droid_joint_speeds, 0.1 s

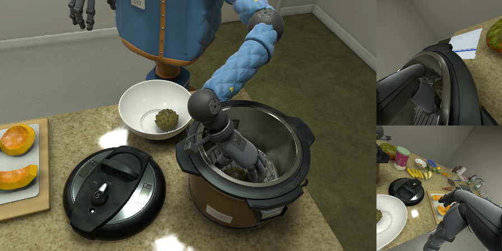R joints 114 9 -78 105 -104 103 -88, 431 27 372, 0 0 -100, 100 0 0, 96, tips 17 -13 122, 29 106 124, 6 107 125, -18 107 121. L joints 98 45 -106 58 65 -94 110, 593 531 166, 0 0 -100, 13 -99 0, 92, tips 17 8 123, 29 -101 125, 6 -101 125, -17 -101 121. Torso joints 451. Camera 1022 589 824, -60 -27 -76, -47 88 5

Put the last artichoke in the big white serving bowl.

[0.00, 0.00, 0.00, 0.00, 0.00, 0.00, 0.00, 0.00, 0.000, 0.000, 0.000, 0.000, 0.000, 0.000, 0.000, 0.000, 0.000, 0.000, 0.000, 0.000, -0.13, 0.01, 0.01, 0.03, -0.03, 0.08, 0.09, 0.04, 0.000, 0.000, 0.000, 0.000, 0.000, 0.000, 0.000, 0.000, 0.000, 0.000, 0.000, 0.000, 0.000]
